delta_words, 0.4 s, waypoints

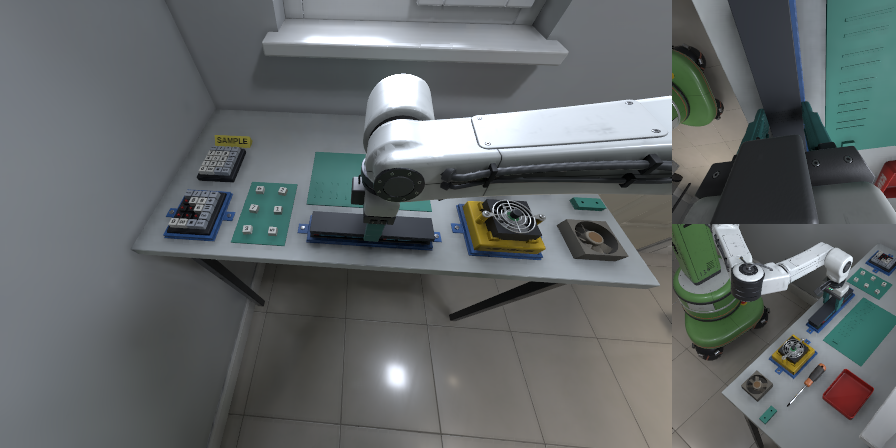R 71 381 235, 0 100 0, 7 0 100, 49. Base. Camera 421, 0 85 52, 100 0 0

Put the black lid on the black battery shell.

R right 1 down 4 away 1 tipleft 2 close 6 B500500500
